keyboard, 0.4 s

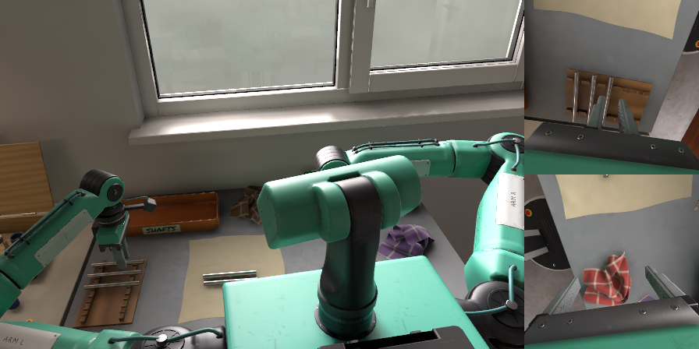R 131 695 811, 0 100 -1, -8 1 100, 110. L -372 715 795, 0 100 0, 6 0 -100, 22. Base. Camera 829, -2 52 85, 100 4 0

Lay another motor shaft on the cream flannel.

L> a16 f27 w36 z4
